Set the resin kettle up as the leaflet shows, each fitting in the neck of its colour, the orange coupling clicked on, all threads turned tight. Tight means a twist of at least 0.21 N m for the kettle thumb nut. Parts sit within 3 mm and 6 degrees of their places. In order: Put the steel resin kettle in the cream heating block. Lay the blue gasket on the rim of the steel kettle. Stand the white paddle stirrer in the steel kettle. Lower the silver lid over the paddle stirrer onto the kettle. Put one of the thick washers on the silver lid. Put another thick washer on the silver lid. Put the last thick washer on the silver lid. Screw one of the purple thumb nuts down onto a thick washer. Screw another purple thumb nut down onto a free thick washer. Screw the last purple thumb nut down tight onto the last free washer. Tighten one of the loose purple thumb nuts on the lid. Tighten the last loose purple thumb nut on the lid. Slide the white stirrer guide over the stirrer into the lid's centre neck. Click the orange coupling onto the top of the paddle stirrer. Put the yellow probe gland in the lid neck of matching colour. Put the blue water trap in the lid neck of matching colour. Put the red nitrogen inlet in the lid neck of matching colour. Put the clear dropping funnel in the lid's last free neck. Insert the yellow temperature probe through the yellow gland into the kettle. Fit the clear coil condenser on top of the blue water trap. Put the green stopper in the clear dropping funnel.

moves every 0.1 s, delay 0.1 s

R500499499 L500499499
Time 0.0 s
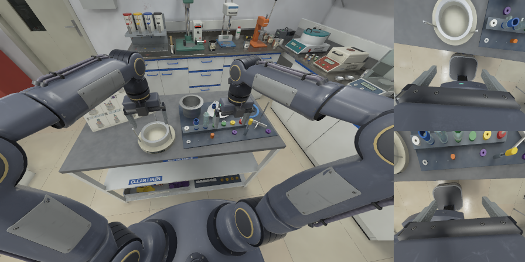C551 R530605343500600500598500518110e566538275 L449600341500600500598500518110e425537266 E489550

B505502503
B517507510
B531513519
B542518527
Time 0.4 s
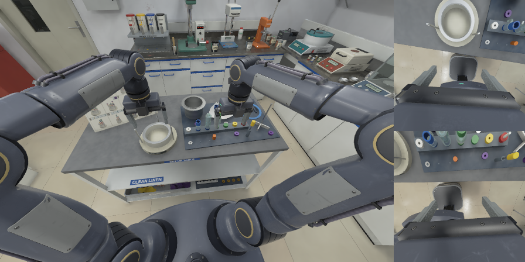C550 R529605344500600500598500518110e565538276 L449599341500600500598500518110e424537268 E489550

B546520530
L499500499 B544519528
B534514522
B521509514
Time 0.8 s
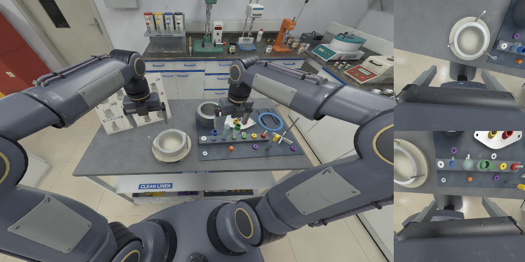C551 R530605343500600499598500518110e567538274 L449600340500600499598500518110e426537265 E489550

hold
hold
hold
hold
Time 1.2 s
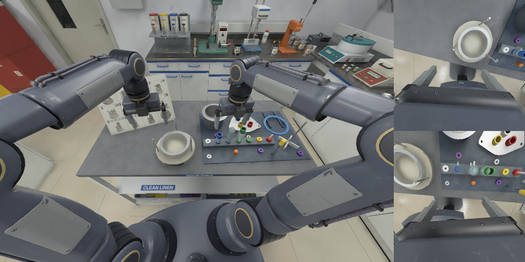C551 R530605343500600500598500518110e566538275 L449600340500600500598500518110e425537266 E489550

hold
hold
hold
E499501
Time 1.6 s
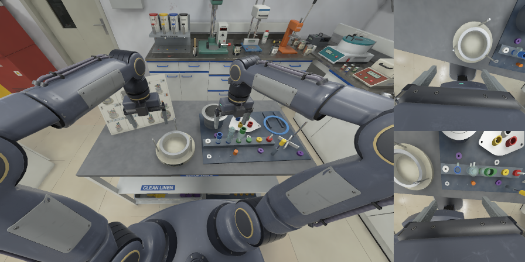C551 R530605343500600500598500518110e566538275 L449600341500600500598500518110e425537266 E489550

E486506
E467514
E453520
E458518
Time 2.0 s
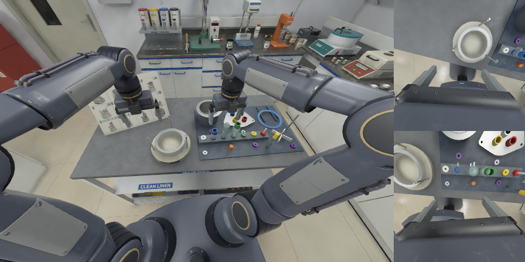C553 R518604347500600500596500528110e561537283 L438599336500600500596500528110e422536259 E483553

hold
hold
hold
hold
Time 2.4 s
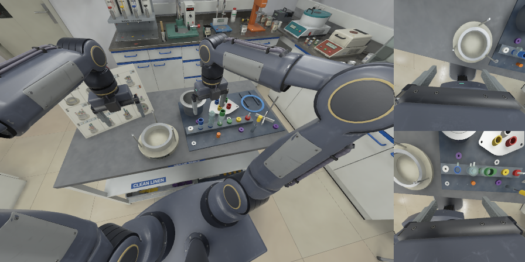C555 R507604349500600500593500537110e557536289 L428598331500600500593500537110e420535253 E478555

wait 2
R499500501500500500478 L499499497
R497504510500499500500 L492499488
R493509521500497500500 L484500476
R489515532500495500500 L477500465
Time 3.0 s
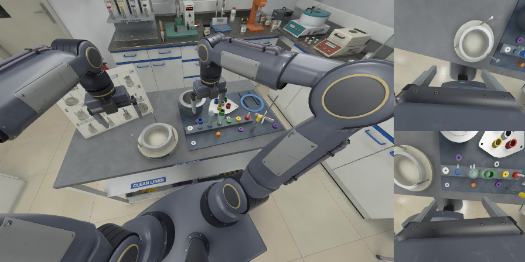C555 R506606354500600499592500538104e554537294 L425598326500600500593500537110e418535248 E478555

R487517539501494500500 L473499458
R486518542501494500500 L470499454
R486519544501494500500 L470499453
R486520545500494500500 L470499453
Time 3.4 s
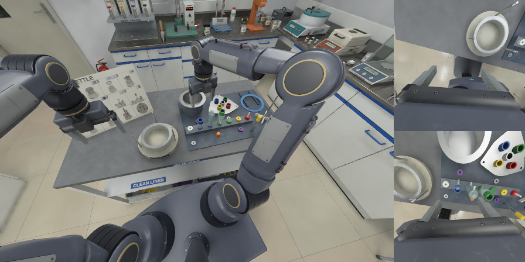C555 R500614373500600500588500547088e546542311 L412598307500600500593500537110e413535229 E478555

R487519544500494500500 L471499455
R487519543501494501500 L471499455
R486519544501494501500 L470499454
R486518543501494500500 L470499454
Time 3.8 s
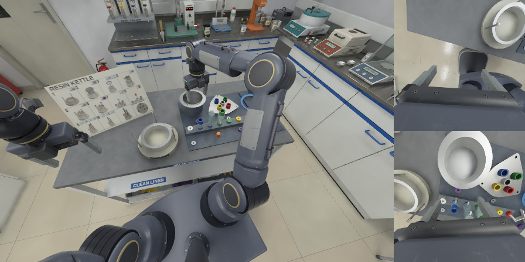C555 R494622392500600499584501554088e537552328 L399598288500600500593500537110e412539210 E478555

R486518542501494500500 L471500455
R488515536501495500500 L476500462
R492511527501496500500 L482499471
R496506515 L490499483
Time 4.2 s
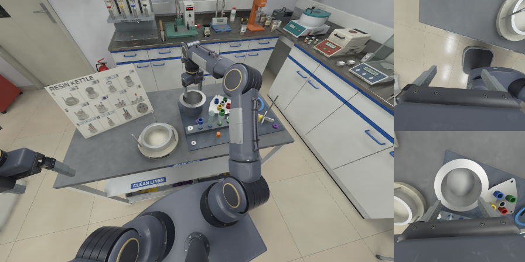C555 R489629408500600499579500561088e527566340 L389599272500600500593499537110e414543198 E478555

L497499494
hold
hold
hold
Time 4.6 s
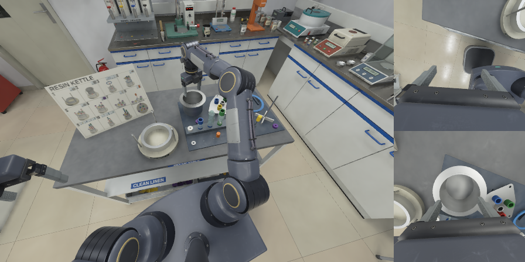C555 R489630409500600500579500561088e527567340 L388599271500600500593500537110e414544197 E478555

hold
R500498499 L501499499
hold
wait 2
R502509499
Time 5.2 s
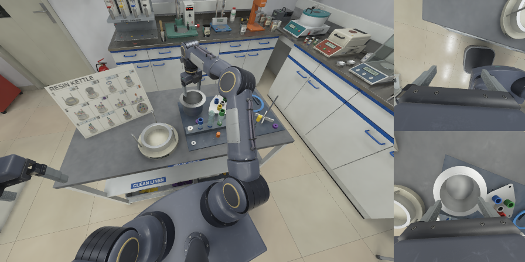C555 R489629409500600500579500561088e527567340 L388598271500600500593500537110e414544197 E478555

R502518500500500501500
R502524500 L501499499
R501527500
R501524500501500500500
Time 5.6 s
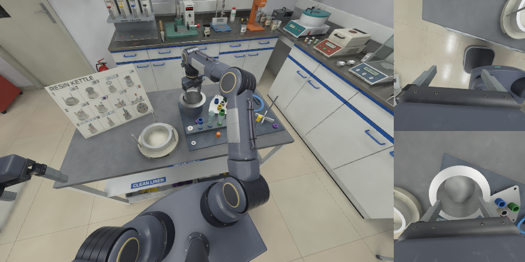C555 R489639409500600500579501561088e528569342 L388598271500600500593500537110e414544197 E478555

R501519499501500500522
R500510499
R500503499
hold
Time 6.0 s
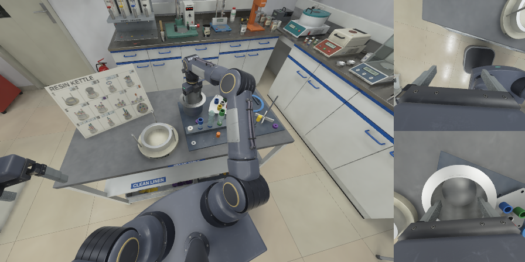C555 R489645409500600500579500561088e528570342 L388598271500600500593500537110e414544197 E478555

hold
hold
hold
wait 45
R500485498
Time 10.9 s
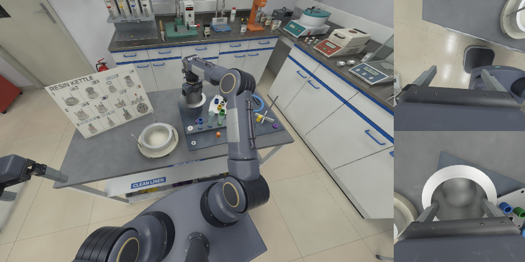C555 R489645409500600500579500561101e528570342 L388598271500600500593500537110e414544197 E478555

R497472495
R488461485501497500500
R480461472500495500500
R475464465500494501500e500479483
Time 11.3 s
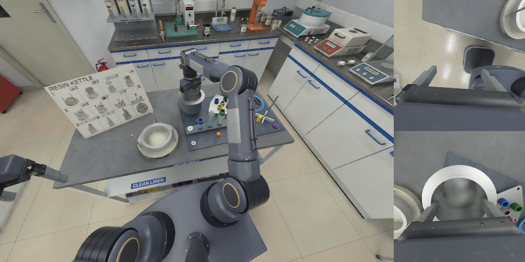C555 R485633403500600500577500564101e527563337 L388598270500600500593500537110e414544196 E478555

R473466463501493501500e500480483
R472466462500493500500e496481483
R472467463500493500500
R472467463500493500500 L500500499
